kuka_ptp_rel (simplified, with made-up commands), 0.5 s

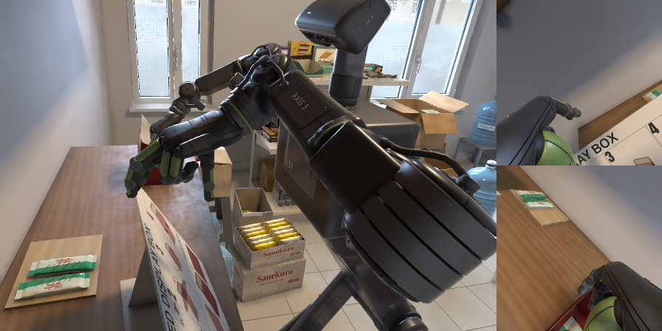R joints 37 112 -62 105 142 -34 -52, 347 -490 117, 3 13 -99, 93 35 7, 36, tips 15 12 124, 15 82 125, 6 43 75, -10 40 66, -22 39 60. L joints 117 51 -78 138 74 -99 86, 391 157 331, 25 2 -97, -97 -5 -25, 96, tips 16 12 123, 23 -101 126, 6 -106 126, -10 -40 66, -21 -39 59. Torso joints 441. Base. Camera 443 634 597, -30 -86 -42, -95 30 7

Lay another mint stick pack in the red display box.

R: PTP_REL {A1 2.44, A2 -19.74, A3 12.02, A4 -2.84, A5 -11.53, A6 -16.50, A7 -1.65}
R: GRIP(38.3)
R: SET_thumb({thumb_x -0.1, thumb_y -1.2, thumb_z 0.0})
R: SET_index({index_x 0.0, index_y 2.0, index_z 0.0})
